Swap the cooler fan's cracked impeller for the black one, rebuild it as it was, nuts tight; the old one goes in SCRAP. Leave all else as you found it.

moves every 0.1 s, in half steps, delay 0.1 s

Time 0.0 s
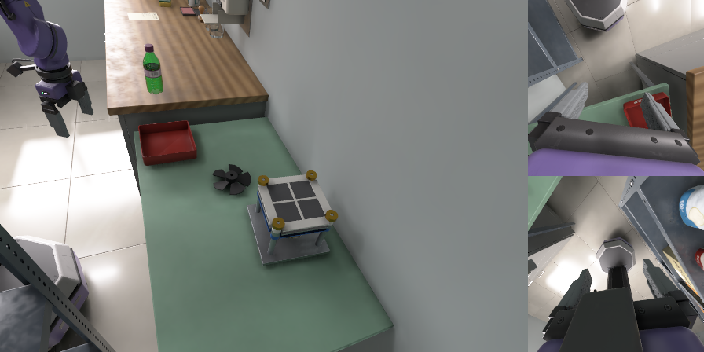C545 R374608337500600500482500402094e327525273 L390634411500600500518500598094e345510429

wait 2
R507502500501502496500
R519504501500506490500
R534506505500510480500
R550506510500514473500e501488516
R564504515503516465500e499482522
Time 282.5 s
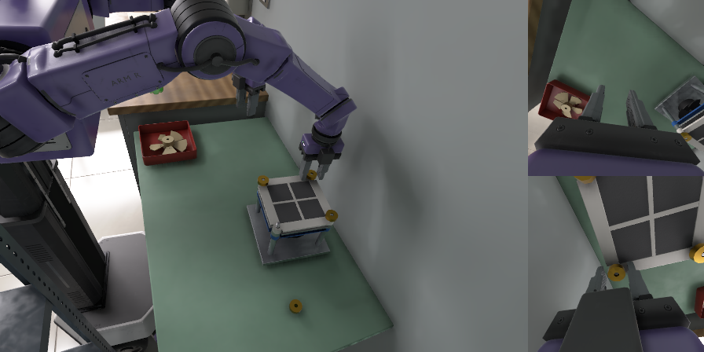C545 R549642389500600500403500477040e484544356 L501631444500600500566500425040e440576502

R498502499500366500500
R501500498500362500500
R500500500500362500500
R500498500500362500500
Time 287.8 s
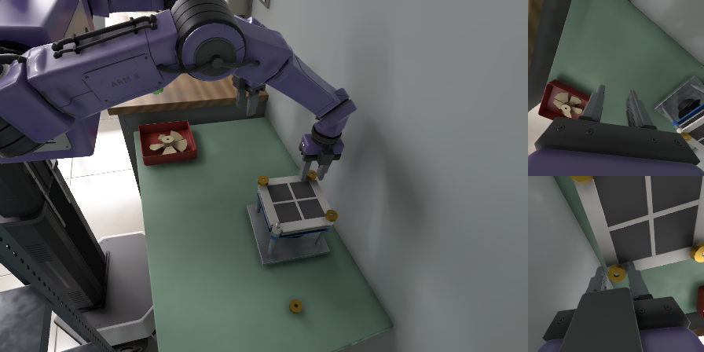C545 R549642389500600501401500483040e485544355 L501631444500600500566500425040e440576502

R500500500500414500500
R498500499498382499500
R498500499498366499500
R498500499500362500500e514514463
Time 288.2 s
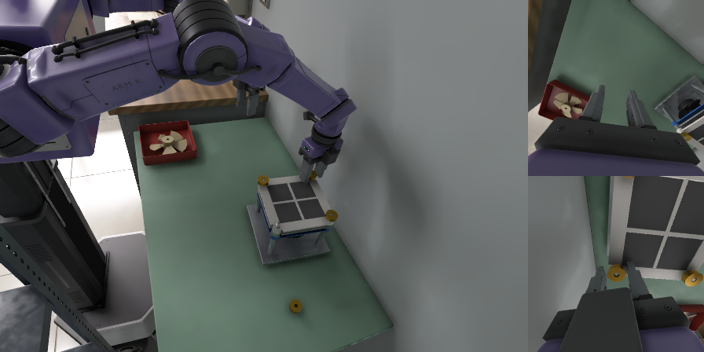C545 R549642389500600500414500448040e485545353 L501631444500600500566500425040e440576502

R500500500500362500500
R502500501500362500500
R500500500500362500500
R500500500500362500500
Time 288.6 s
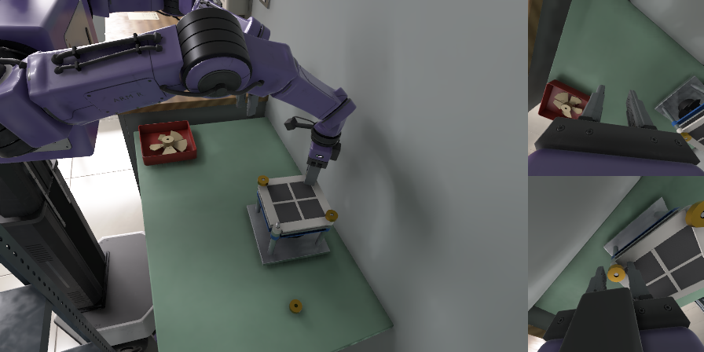C545 R549642389500600500485500401040e487547347 L501631444500600500566500425040e440576502

R500498500500362500500
R500500500500362500500e510522470
R500500500498362499500
R500500500498362499500
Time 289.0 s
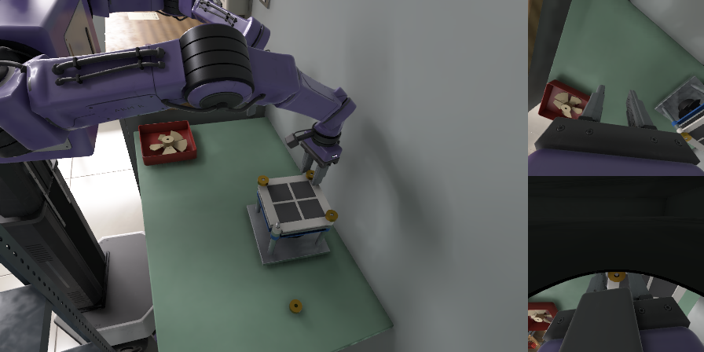C545 R549642389500600500559500419040e489549343 L501631444500600500566500425040e440576502

R500500500498362499500
R500500500500362500500e509528472
R500500500499360502500
R500500500500362500500
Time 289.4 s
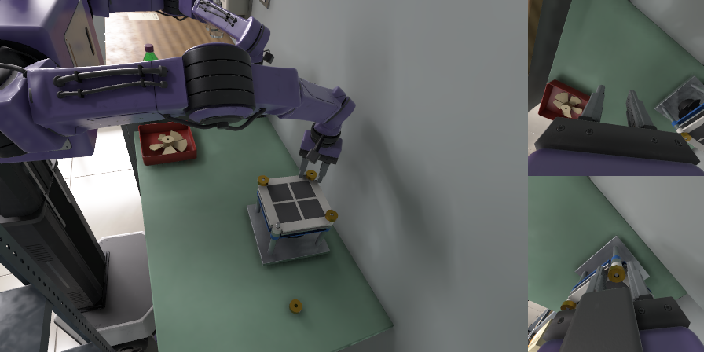C545 R549642389500600500597500475040e490553339 L501631444500600500566500425040e440576502

R500500500500362500500
R500500500500362500500
R500500500500368500500e503524482
R500498500500404500500
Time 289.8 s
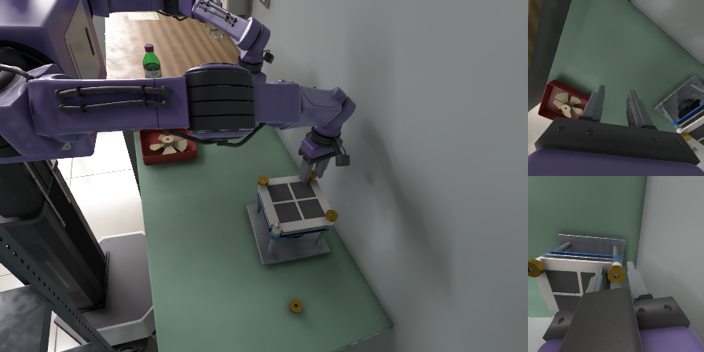C545 R549642389500600500586500551040e491557335 L501631444500600500566500425040e440576502

hold
hold
R500500500500496500460
hold
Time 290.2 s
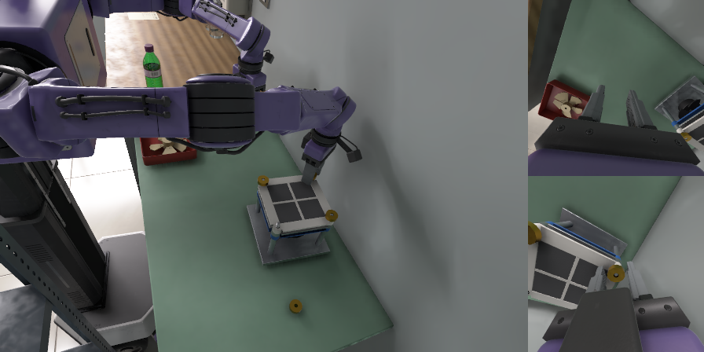C545 R549642389500600500558500582039e491559334 L501631444500600500566500425040e440576502

hold
hold
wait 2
R500500500500544500500
R500500500500588500500
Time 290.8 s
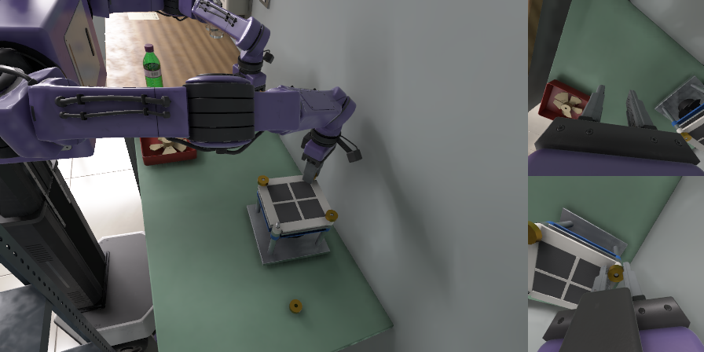C545 R549642389500600500558500581027e491559334 L501631444500600500566500425040e440576502

R500500500500622500500e496480512
R500500500500634500500
R500500500500638500500
R500500500500638500500
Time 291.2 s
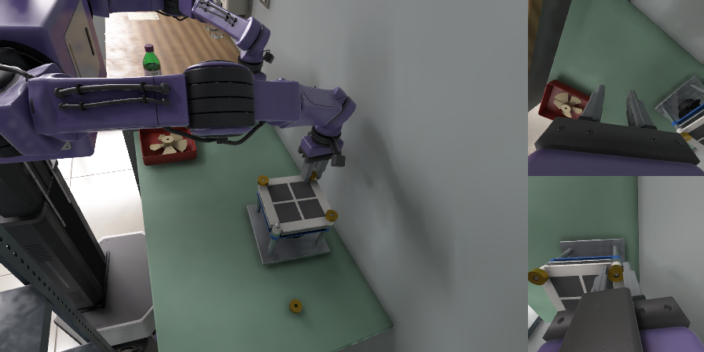C545 R549642389500600500596500530027e491556336 L501631444500600500566500425040e440576502

R500500500500638500500e495478521
R500500500500638500500
R500500500500638500500
R500500500500640500500
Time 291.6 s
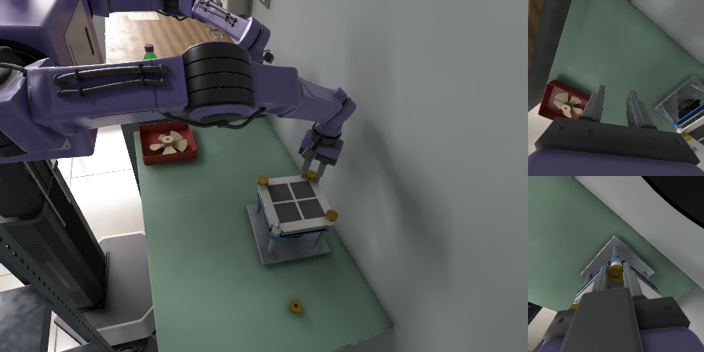C545 R549642389500600500589500453027e490553339 L501631444500600500566500425040e440576502

R500500500500640500500e492482524
R500500500500640500500
R500500500500638500500
R500500500500638500500
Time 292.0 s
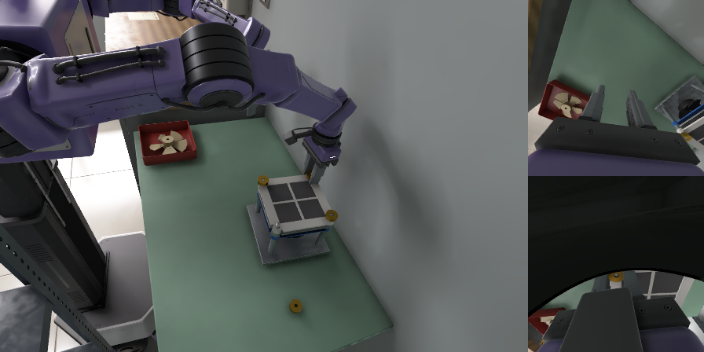C545 R549642389500600500538500408027e489549344 L501631444500600500566500425040e440576502

R499500502500638500500
R499500502500638500500e490486527
R499500502500638500500
R499500502500638500500
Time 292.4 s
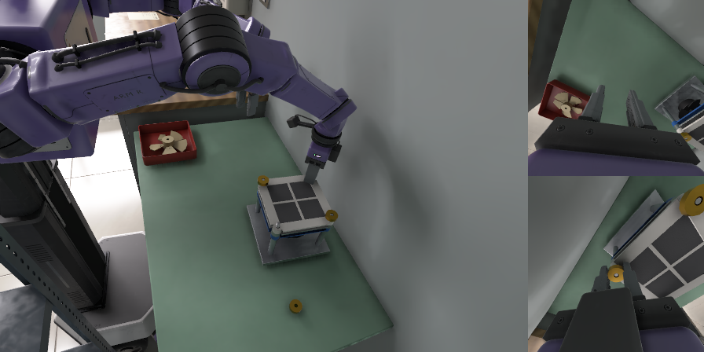C545 R549642389499600500462500407027e487546349 L501631444500600500566500425040e440576502

R499500502500638500500
R499500502500632500500
R499500502500596500500
R499500502500554500513
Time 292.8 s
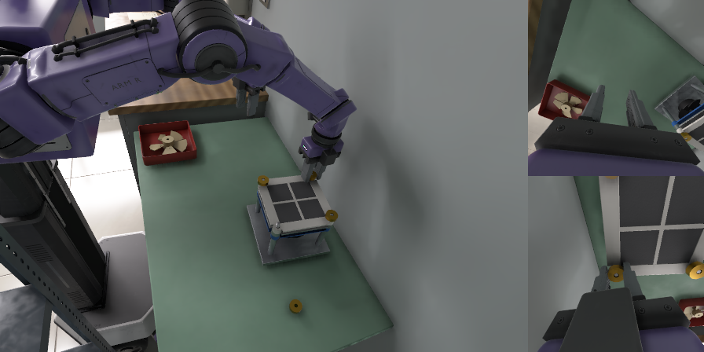C545 R549642389500600501405500469027e485545354 L501631444500600500566500425040e440576502

hold
hold
hold
R501500498500492500500
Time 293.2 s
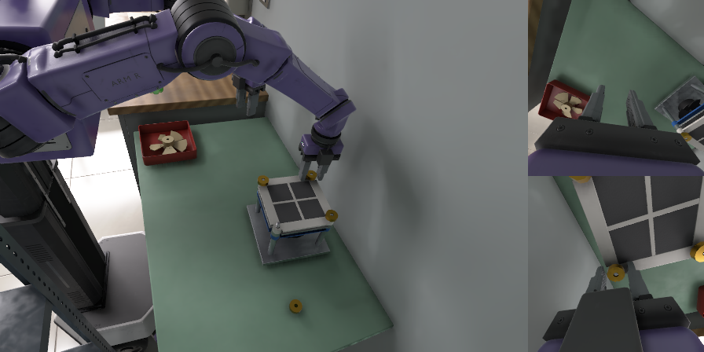C545 R548642389500600501401500483040e484544356 L501631444500600500566500425040e440576502

R501500498500456500500
R501500498500414500500e509506474
R500500500500380500500
R498500499500366500500
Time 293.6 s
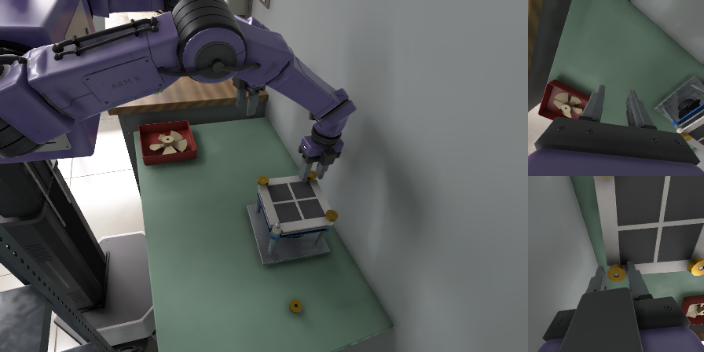C545 R549642389499600500410500457040e485545354 L501631444500600500566500425040e440576502

R500500500500362500500
R500500500500362500500e510514466
R500500500498362499500
R500500500498362499500
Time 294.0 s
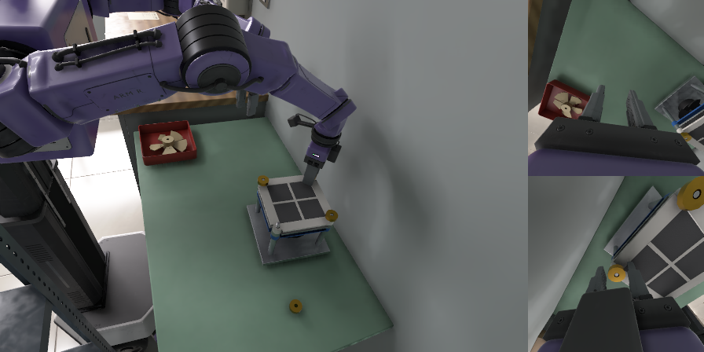C545 R549642389499600500466500406040e487546349 L501631444500600500566500425040e440576502

R500498500500362500500
R500500500500362500500e511520468
R500500500500362500500
R500500500500362500500
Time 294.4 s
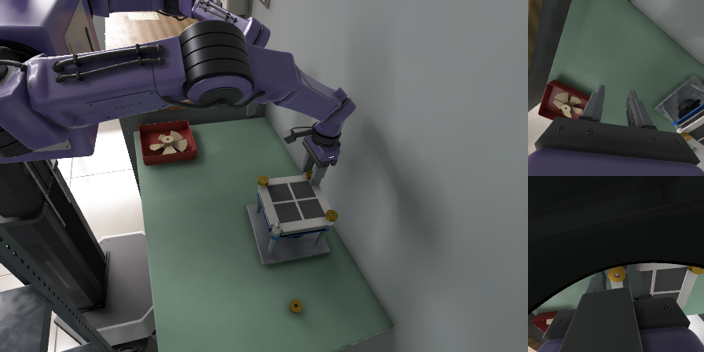C545 R549642389500600500542500409040e489549344 L501631444500600500566500425040e440576502

R500500500500362500500
R500500500500362500500e507524473
R500500500500362500500
R498500499498360499500
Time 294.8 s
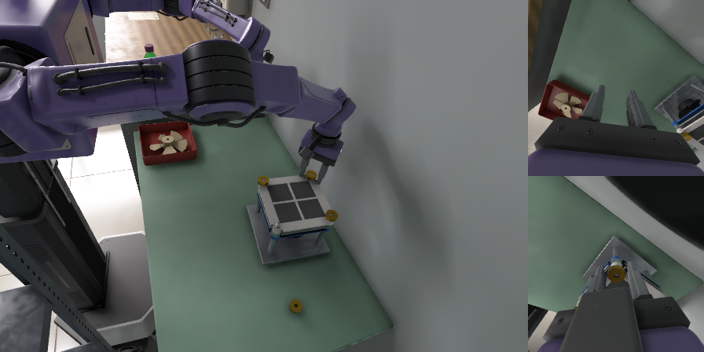C545 R549642389500600500594500466040e490552340 L501631444500600500566500425040e440576502

R500500500498362499500
R500500500500362500500e504526478
R500500500500362500500
R500500500500368500500
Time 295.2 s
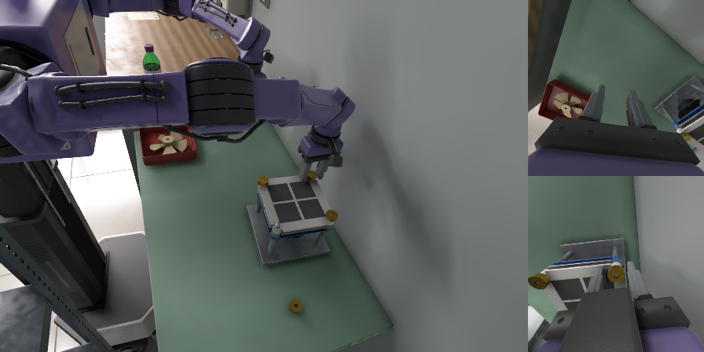C545 R549642389500600500591500542040e491556336 L501631444500600500566500425040e440576502

R500498500500404500500
hold
hold
R500500500500496500460
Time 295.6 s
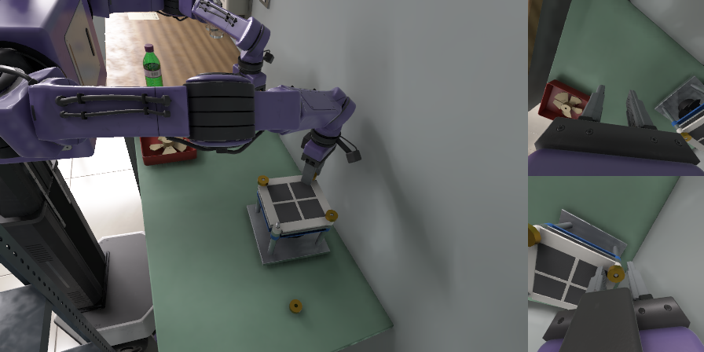C545 R549642389500600500559500581040e491559334 L501631444500600500566500425040e440576502

hold
hold
hold
R500500500500508500500
R500500500500544500500
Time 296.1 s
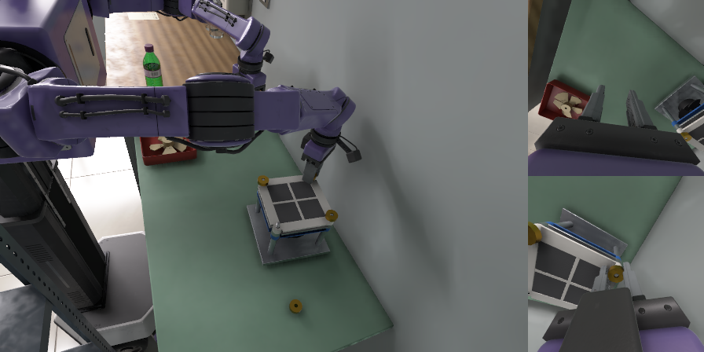C545 R548642389500600500558500582027e491559334 L501631444500600500566500425040e440576502

R500500500500586500500e498488506
R500500500500618500500
R500500500500632500500
R500500500500636500500
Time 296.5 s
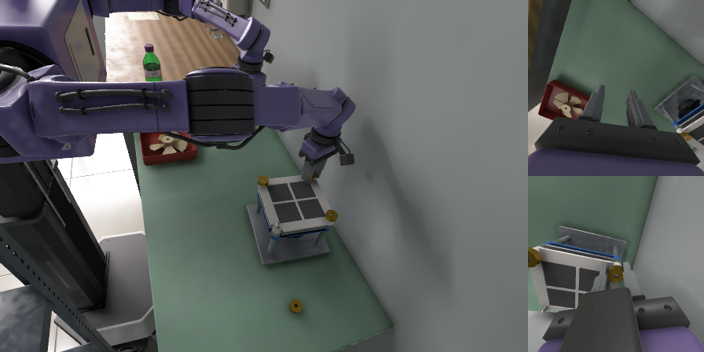C545 R549642389500600500578500563027e491557335 L501631444500600500566500425040e440576502

R500500500500638500500e495478521
R500500500500638500500
R500500500500638500500
R498500499500638500500e493478522
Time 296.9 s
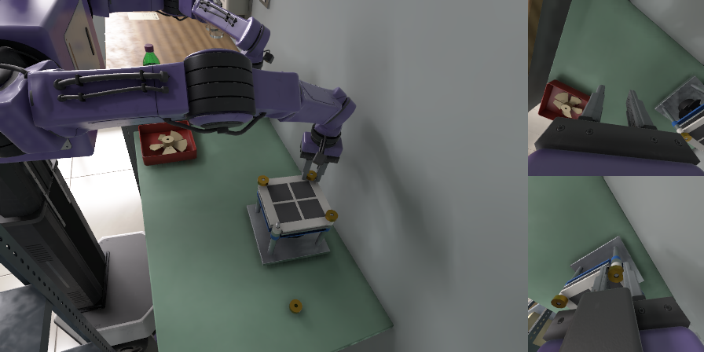C545 R549642389500600500598500481027e490554338 L501631444500600500566500425040e440576502

R498500499500638500500
R498500499500638500500
R498500499500638500500e493484522
R498500499500638500500
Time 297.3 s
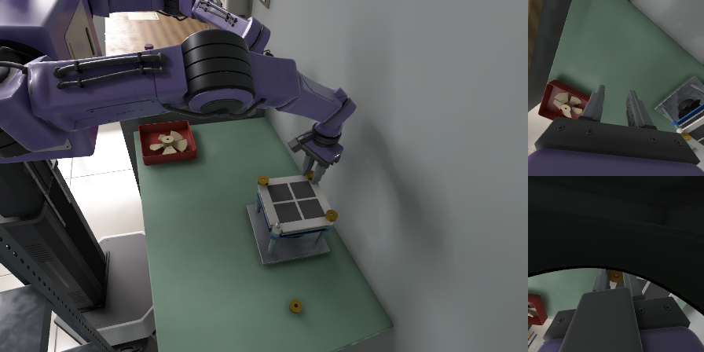C545 R549642389500600500557500418027e489550343 L501631444500600500566500425040e440576502

R497500500500638500500
R497500500500638500500
R497500500500630500500
R499500502500594500500
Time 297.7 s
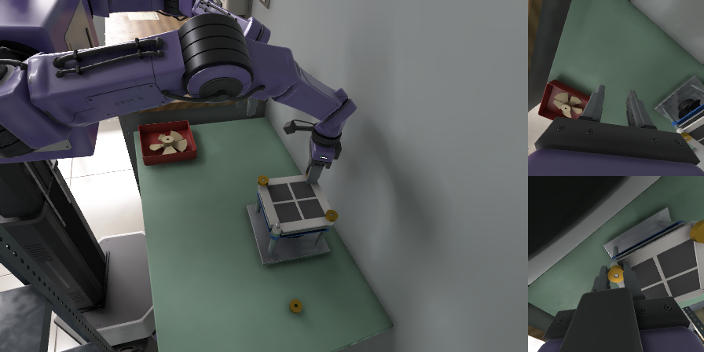C545 R549642389500600500492500400027e488547347 L501631444500600500566500425040e440576502

R499500502500556500500
R499500502500544500500
R499500502500550500500
R499500502500544500500
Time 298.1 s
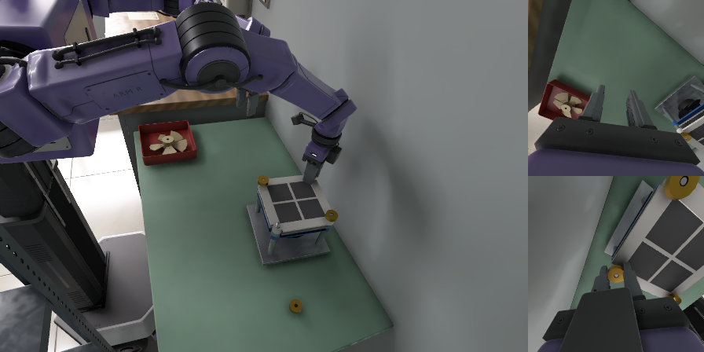C545 R549642388499600500444500417027e487546350 L501631444500600500566500425040e440576502

L499500502
R499500502500510500500
hold
hold
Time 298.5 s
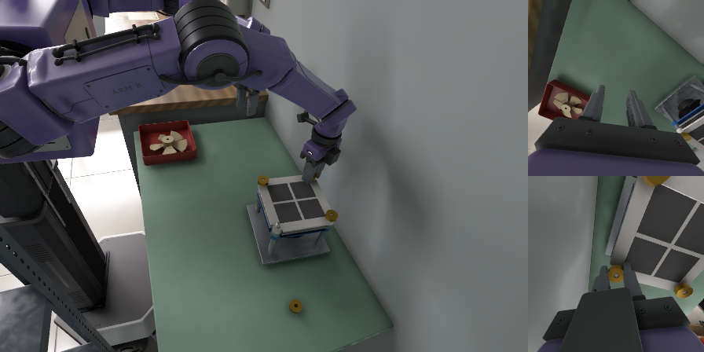C545 R549642388499600500427500432027e486546352 L501631444500600500566500425040e440576502

hold
R499500502500516500500
R499500502500528500500
R499500502500528500500e500500500
hold
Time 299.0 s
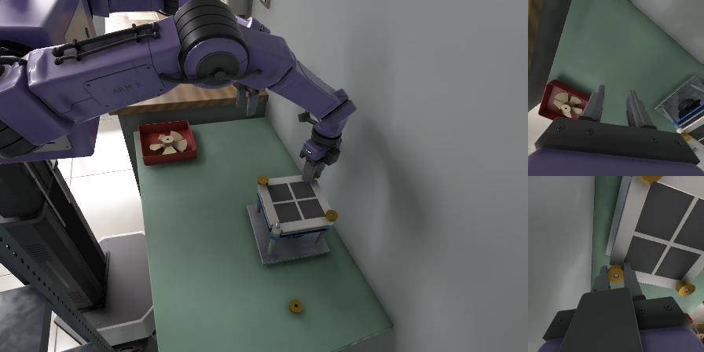C545 R549642388499600500424500435027e486545352 L501631444500600500566500425040e440576502

hold
hold
hold
R499500502500500500513
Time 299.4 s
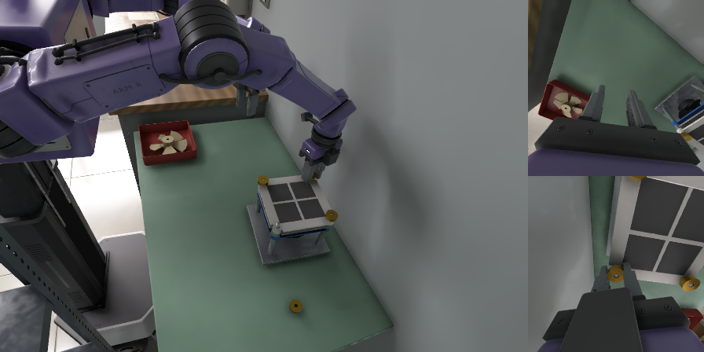C545 R549642388500600500418500443027e486545352 L501631444500600500566500425040e440576502

hold
hold
hold
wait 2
R499476494500490500500
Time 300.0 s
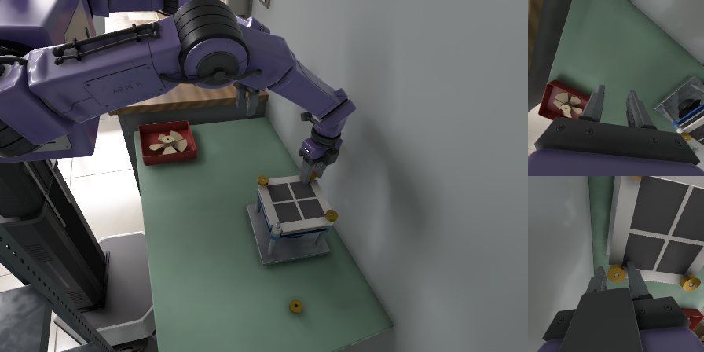C545 R549642389500600500418500443040e486545352 L501631444500600500566500425040e440576502

R498452486500478500500
R493440455500466500500
R488446419500456500500
R483464385500450500500
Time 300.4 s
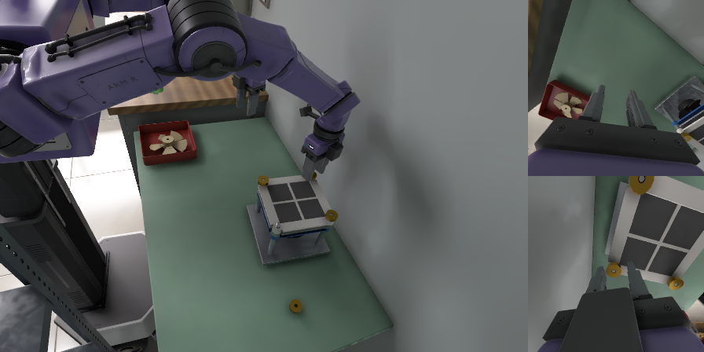C545 R548636385500600500426500433040e485541349 L501631444500600500566500425040e440576502

R480480369500444500500
R480496361499444502500e486472388
R479506363499442502500
R479516363499442502500
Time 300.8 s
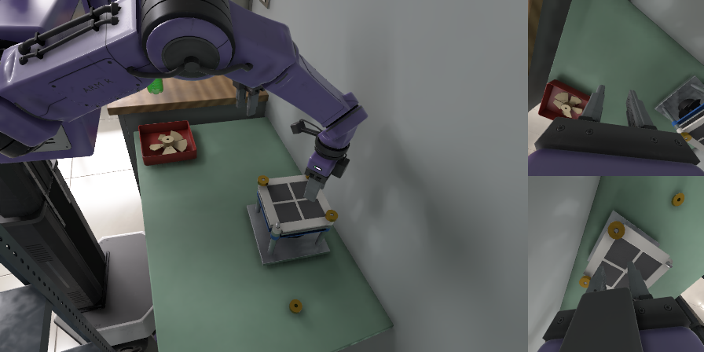C545 R545632364500600500450500414040e483533333 L501631444500600500566500425040e440576502

R479524363499442502500
R481536364499444502500
R481544367499444502500e479530400
R481558374499444502500
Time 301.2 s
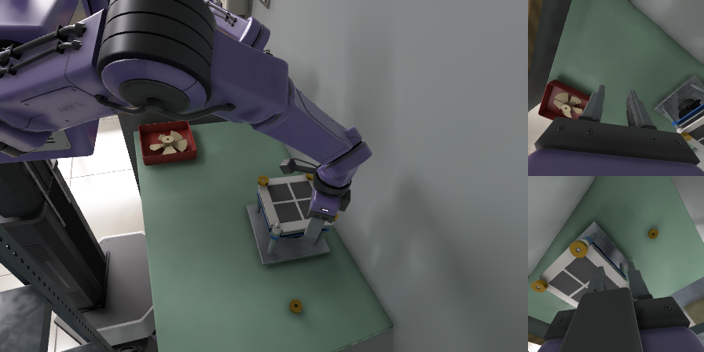C545 R543635344500600500476500403040e480533316 L501631444500600500566500425040e440576502

R481570381500442500500
R484584394500442500500
R486596408500444500500
R491600428498448499500
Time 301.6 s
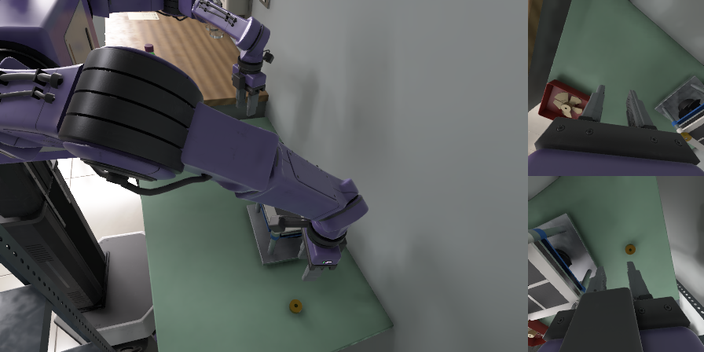C545 R540646324500600500509500400040e477541301 L501631444500600500566500425040e440576502

R492598450498454499500
R496584472498464499500
R498566486500472500500e511548496
R499540494
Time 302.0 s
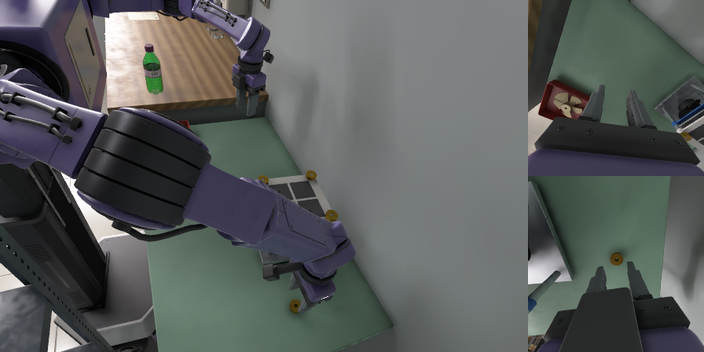C545 R539664314500600500537500407040e479551297 L501631444500600500566500425040e440576502

R500520497500492500500
hold
hold
hold
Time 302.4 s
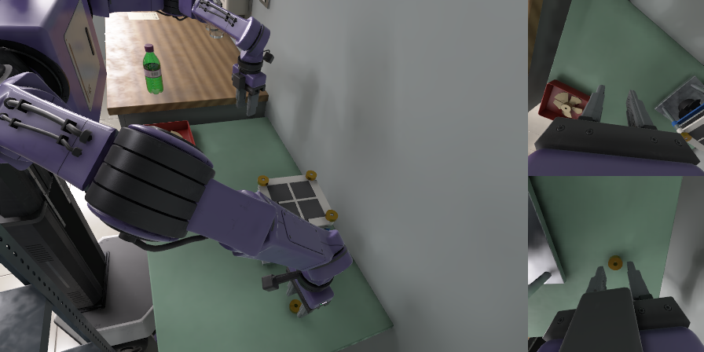C545 R539667314499600500542500409040e480555297 L501631444500600500566500425040e440576502

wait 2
R500516503
R502534504
R502548504
R502548501501500498500
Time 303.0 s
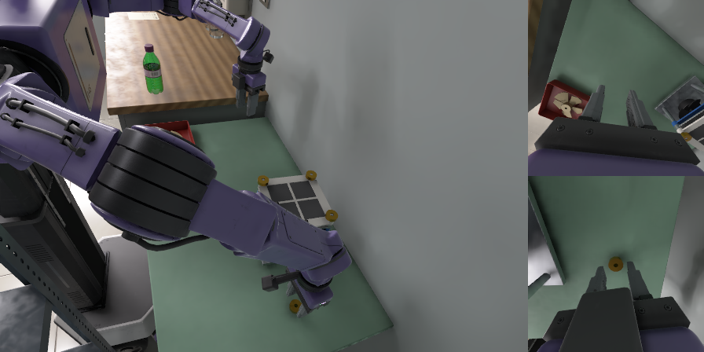C545 R539669314499600500542500409040e481557297 L501631444500600500566500425040e440576502

R500532500
R500516500
hold
R499500502500500500460
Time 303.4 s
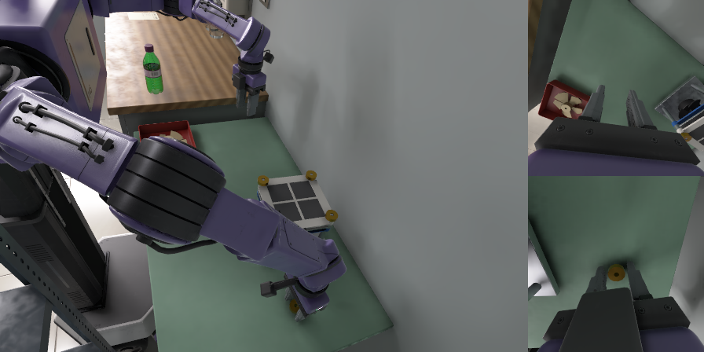C545 R539676314500600500542500409040e482561299 L501631444500600500566500425040e440576502

hold
R500500500
hold
hold
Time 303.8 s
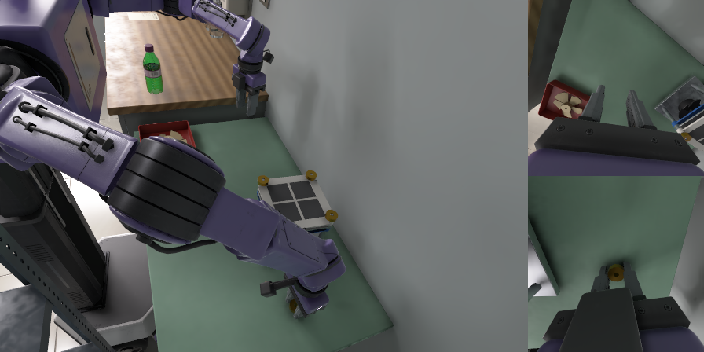C545 R539676314500600500542500409028e482561299 L501631444500600500566500425040e440576502

hold
R500480500498478499500
R499458502498452499500
R498436503500418500500e473476463
R496426505500394500500e468478456
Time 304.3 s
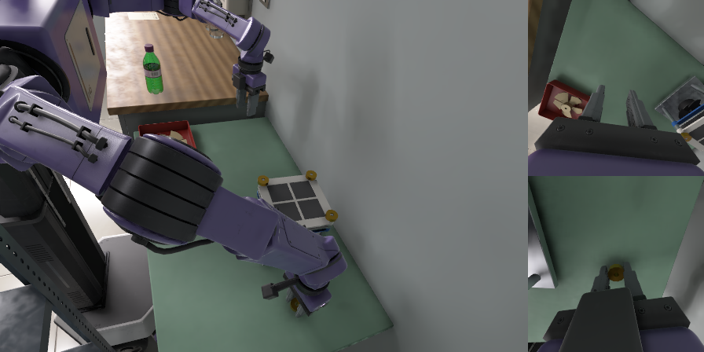C545 R539672314501600500555499417028e482559298 L501631444500600500566500425040e440576502

R496424509500378500500e464484454
R495424514500372500500e467484461
R493426517499370502500e469488465
R491428523499370502500e471490469
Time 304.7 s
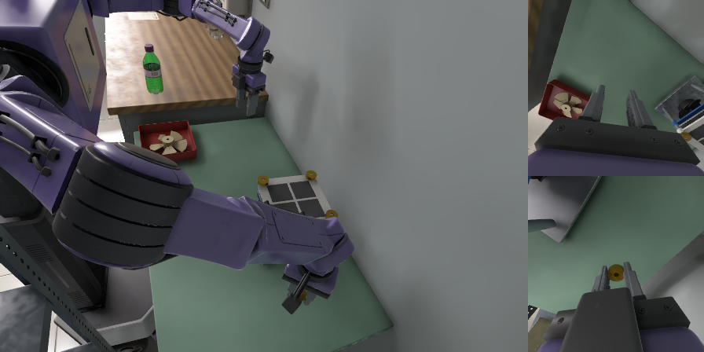C545 R538660316501600500595499470028e476556291 L501631444500600500566500425040e440576502

R488430526500370500500
R486432532500370500500
R484434535500370500500
R483436540500370500500
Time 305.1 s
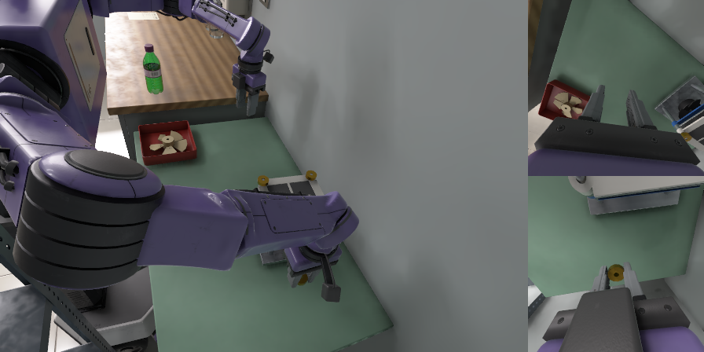C545 R537648320501600500591499542028e471554286 L501631444500600500566500425040e440576502

R481440543499370502500e487498488
R480444547499370502500e490502490
R478448551500370500500
R475452554500370500500
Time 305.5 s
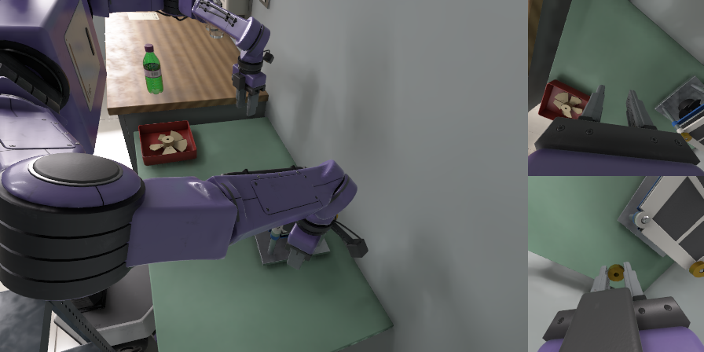C545 R533638327500600500539500592028e469553283 L501631444500600500566500425040e440576502

R475456558500370500500
R473460560500368500500
R472464561499368502500
R473468564500372503500e510500510
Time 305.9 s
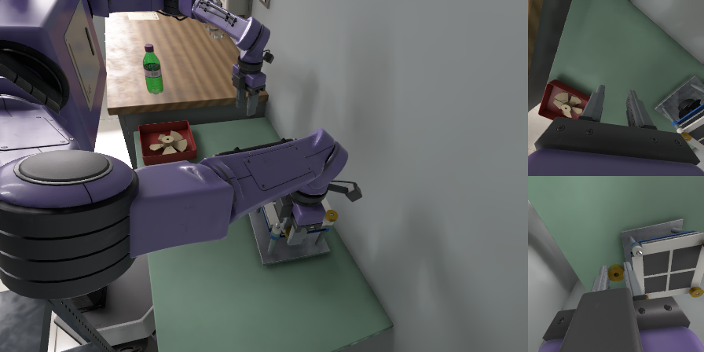C545 R530632335500600500476500597028e468552283 L501631444500600500566500425040e440576502

R475476558499384502500
R478482551502402501500
R485490534502436501500
R493494517
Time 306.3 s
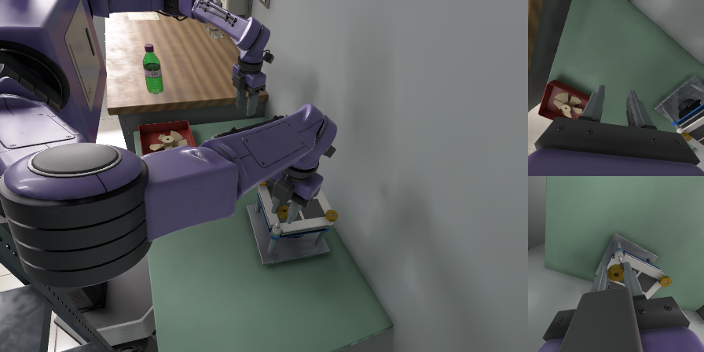C545 R525627346500600500417500555028e470552285 L501631444500600500566500425040e440576502

R496498505500488500500
hold
hold
hold
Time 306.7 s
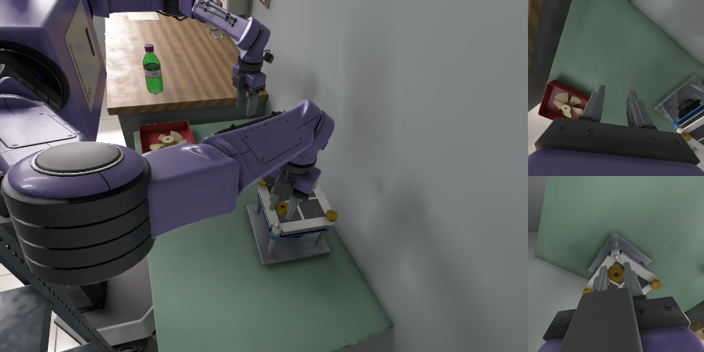C545 R524627347500600500412500547028e471552286 L501631444500600500566500425040e440576502

R500516500
R500532500
R500548497
R500554497
R500552497
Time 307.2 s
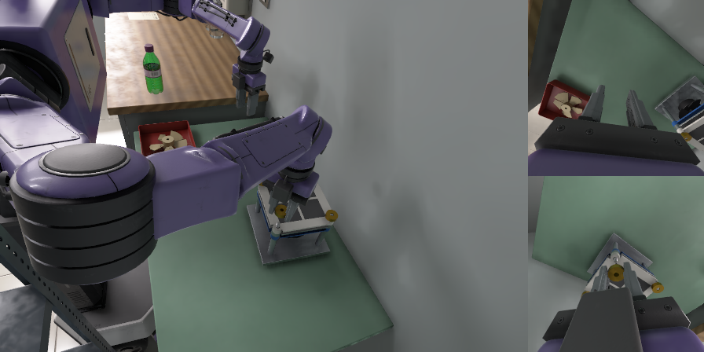C545 R524630347499600500412500547028e471553286 L501631444500600500566500425040e440576502

R498546499501500498500
R500536500
R500528500
hold
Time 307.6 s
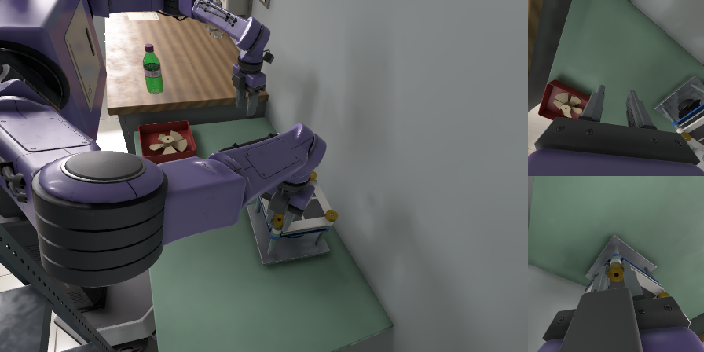C545 R524639347500600500412500548028e473555287 L501631444500600500566500425040e440576502

hold
hold
hold
R500502500500548500500
